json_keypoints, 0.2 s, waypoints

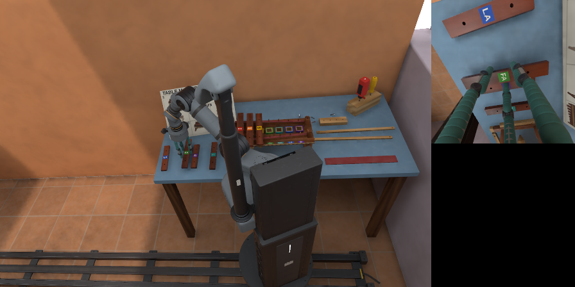R 537 296 43, 0 1 -100, 99 14 0, 49. Base. Camera -670 317 1329, 68 -11 -73, -32 -94 -15
{"arm": {"points": [536.8, 294.9, 162.6, 503.1, 291.0, 42.5, 571.0, 300.3, 42.7]}, "base": [0.0, 0.0, 0.000]}

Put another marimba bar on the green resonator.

{"arm": {"points": [533.4, 255.5, 208.6, 500.1, 251.1, 89.6, 558.8, 259.1, 87.6]}}
